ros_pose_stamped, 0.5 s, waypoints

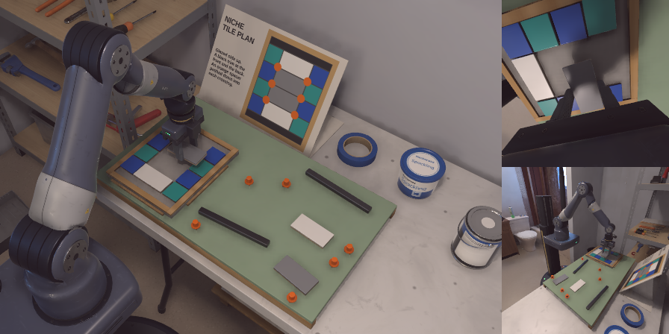R 525 94 841, 0 -1 -100, 100 4 0, 47. Base. Camera -158 -632 1917, 52 39 -76, 60 -80 0
pose: {position: {x: 0.5254, y: 0.0940, z: 0.8413}, orientation: {x: 0.693, y: 0.721, z: -0.002, w: 0.002}}
gripper: {position: 0.0474}
base: {forward: 0.0000, left: 0.0000, turn_left: 0.000}

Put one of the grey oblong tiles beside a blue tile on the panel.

pose: {position: {x: 0.5262, y: 0.1247, z: 0.8229}, orientation: {x: 0.711, y: 0.703, z: 0.001, w: 0.000}}
gripper: {position: 0.0384}
base: {forward: -0.0001, left: -0.0002, turn_left: 0.000}
